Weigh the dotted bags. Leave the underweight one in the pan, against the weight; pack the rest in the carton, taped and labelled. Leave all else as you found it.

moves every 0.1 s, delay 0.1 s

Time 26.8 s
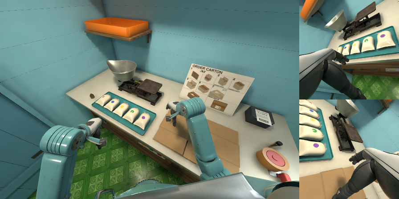C546 R529622332500600500484500599096t515488623i521606624m504606625e558616255 L440618303500600500516500401096t515512623i521394624m504394625e424616227 E491546

hold
E490494
E465481
E435464
E415453
E413452
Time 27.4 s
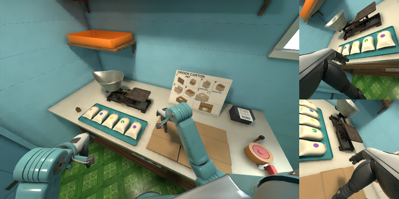C540 R511624335500600500467500594096t515488623i521606624m504606625e553618265 L429620291500600500533500405096t515512623i521394624m504394625e426618213 E481541

E434463
hold
hold
hold
hold
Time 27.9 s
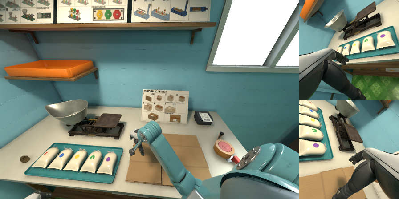C532 R481628334500600500443500582096t515488623i521606624m504606625e541621277 L414623268500600500557500418096t515512623i521394624m504394625e432621193 E465532

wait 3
R500498500 L500498500
R500491500e500491500 L500491500e503492501
R500482500e501482499 L500483500e506483501
R500476500e500477500 L500476500e506478502
R500474499e499477501 L501474500e504478504
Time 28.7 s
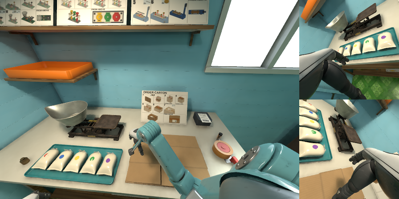C531 R480627334500600500442500582096t515488623i521606624m504606625e540621278 L413623268500600500558500418096t515512623i521394624m504394625e433621194 E465532

R500476500e499477501 L500475500e503479503
R500478500e500478500 L500478500e503479501
R500480500e501479499 L500481500e504479500
R500485500e503480497 L500486500e506480496
Re504487497 L500493500e506487496
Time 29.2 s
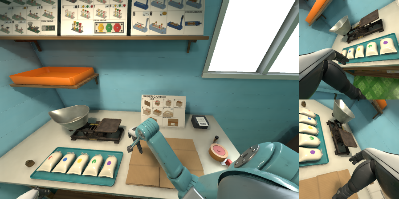C531 R478626336500600500442500582096t515488623i521606624m504606625e538620281 L412622271500600500558500418096t515512623i521394624m504394625e434621197 E465532

hold
hold
hold
hold
hold
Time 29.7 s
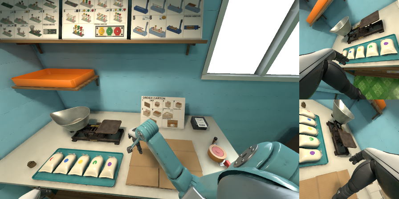C531 R478628337500600500442500582096t515488623i521606624m504606625e539621280 L412624271500600500558500418096t515512623i521394624m504394625e435622197 E465532

L500500500 B500500495
B500499484
B501499471
B501498460
B501498451
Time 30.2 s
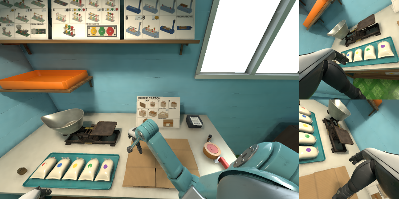C531 R478628337500600500442500582096t515488623i521606624m504606625e538621281 L412624271500600500558500418096t515512623i521394624m504394625e435622195 E465532

B501497443
B501497435
B501497430
B502497427
B502497426
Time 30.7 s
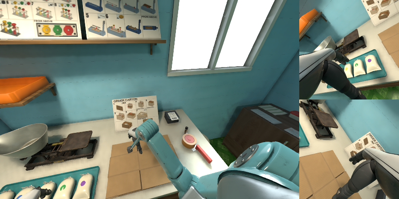C531 R478628337500600500442500582096t515488623i521606624m504606625e537621281 L412624271500600500558500418096t515512623i521394624m504394625e435622194 E465532

B501497427
B501497430
B501497435
B501497441
B501498450
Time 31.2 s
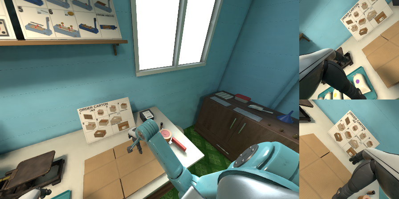C531 R478628337500600500442500582096t515488623i521606624m504606625e537621281 L412624271500600500558500418096t515512623i521394624m504394625e435622195 E465532

B501498460
B501499471
B500499482
hold
hold
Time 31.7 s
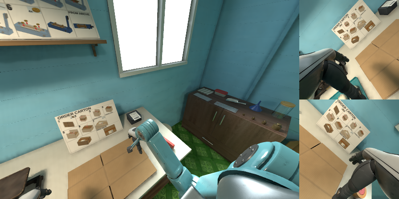C531 R478628337500600500442500582096t515488623i521606624m504606625e539621280 L412624271500600500558500418096t515512623i521394624m504394625e435622196 E465532

hold
hold
hold
hold
R500501500 L500501500
R500505500e500505500 L500505500e503505501
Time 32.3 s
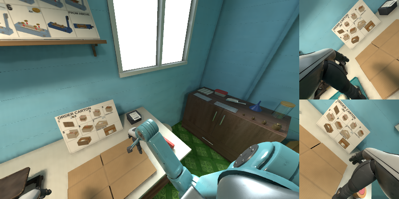C531 R478628337500600500442500582096t515488623i521606624m504606625e539621280 L412624271500600500558500418096t515512623i521394624m504394625e435622197 E465532

R500510500e500510501 L500510500e505511503
R500510500e500511501 L500510500e506512504
R500505500e500506501 Le505507503
hold
L500500500
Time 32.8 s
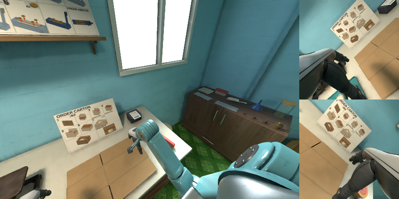C531 R478628336500600500442500582096t515488623i521606624m504606625e539621280 L412623270500600500558500418096t515512623i521394624m504394625e438622197 E465532

R500500500
hold
E501501
E516513
E545534
E578559
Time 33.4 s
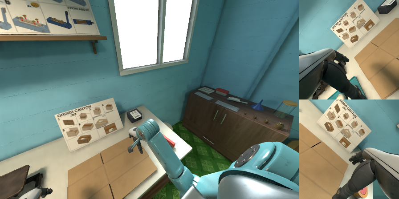C532 R479628336500600500443500582096t515488623i521606624m504606625e539621280 L412624271500600500557500418096t515512623i521394624m504394625e438622197 E465532

E601576
E607581
E593570
E562547
hold
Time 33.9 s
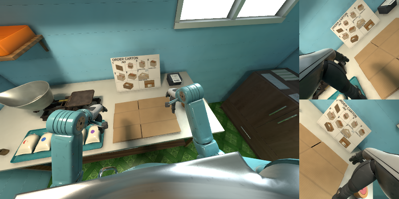C551 R529621336500600500485500599096t515488623i521606624m504606625e558613259 L440616307500600500515500401096t515512623i521394624m504394625e430615230 E491552

hold
hold
hold
hold
hold
R510508504504490502500t500501501i500499501m500498500e528499491 L493512509500508500500t500499500i500501500m500502500e476497500
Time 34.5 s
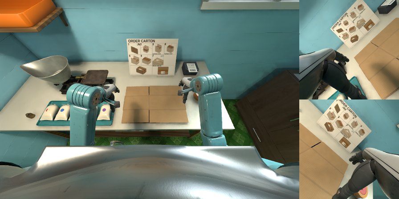C558 R545618332500600500500500600096t515488623i521606624m504606625e562611251 L453614317500600500499500400096t515512623i521394624m504394625e431612242 E500558

R520517508508480504500t500507501i500493501m500493500e548497482 L486525519500517500500t500493501i500507501m500507500e460494500
R524520509510476505500t500511501i500488501m500488500e548495479 L482530522500520500500t500489501i500512501m500512500
R524520509511476505500t500515501i500486501m500488500 L482531522500520500500t500485501i500514501m500512500
R524520509511476506500t500513500i500488500m500488500 L482531522500520499500t500487500i500512500m500512500
R524520509510476506500t500512500i500489500m500488500 L482532522501519499500t500488500i500511500m500512500
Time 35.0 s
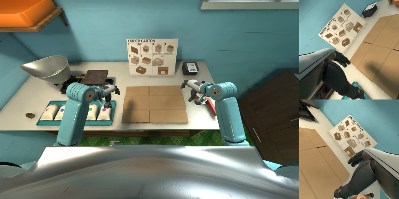C558 R555627336491599514464484592076t515502625i521591626m504594625e581609243 L446627327499600499469499405076t515499625i521409626m504407625e416609243 E500558

R525523510510477505500t500513500i500490500m500488500 L483534520501517500500t500487500i500511500m500512500
R525527510510477505500t500513500i500489500m500488500e521488507 L486536517501515500500t500487500i500511500m500512500
R524534509510479505500t500511500i500488500m500488500e508493515 L490538513500511500500t500489500i500512500m500512500
R521541509509482505500t500509500i500489500m500488500 L493540509500507500500t500491500i500511500m500512500
R512548505506488503500t500504500i500494500m500495500 L497542504t500493500i500506500m500505500
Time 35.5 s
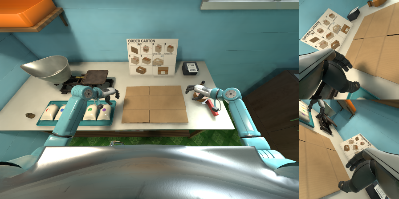C558 R566640341475594523435466568043t515518624i521576626m504577625e595602245 L439645335500600500446500416043t515482624i521424626m504424625e408606248 E500558

R503549502t500502500i500496500m500496500 L499539501501501500500t500498500i500504500m500504500
R500532499m500499500 L500524499t500501500m500501500
R500511499t500504499i500496499m500497499 Lt500497499i500504499m500503499
Rt500502500i500500499m500499500 Lt500498500i500500499m500501500
Rt500503500i500498500m500499500 Lt500497500i500501500m500501500
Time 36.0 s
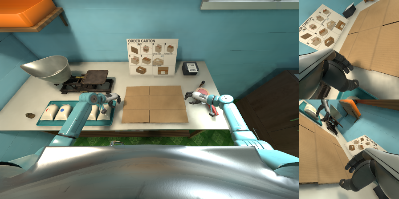C558 R569658343470592525430461559030t515523624i521568625m504569625e590603253 L438660336500600500443500418030t515477624i521432625m504431625e410606248 E500558

R500503500t500501500i500502500 L500502500t500495499i500503500m500502500
R498513500 L501512500t499500500i500499500m499500500
R496523500i500501500 L503523500t500501500i500498500m500499500
R496527500 L504528500m500499500
R496526500t500499500 L504526500
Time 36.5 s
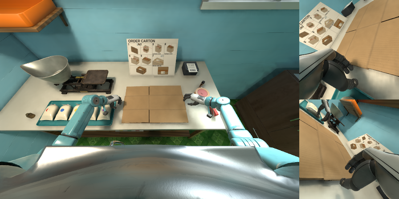C558 R568665343470592525429461559028t515526624i521568625m504568625e588603255 L439667336500600500443500418027t515474624i521432625m504432625e412607248 E500558

R495516500 L505516500
R493506500 L506506500
R490503499 L505502500
R487503499t500498501
R486502499
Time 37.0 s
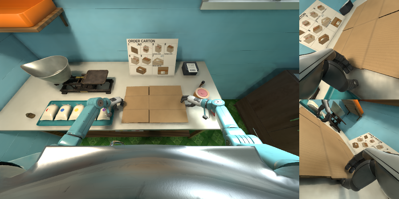C558 R565670343470592525429461559027t514526624i521568625m504568625e584604259 L441672337499600500443500418029t514476624i521432625m504432625e415608250 E500558

R485501499t503499501
R488497499 Li501497501
R491492499t507503500 L502501499
R494483499t509506500 Li501494501
R495476499t509510500 L504501499t499499501i501493502
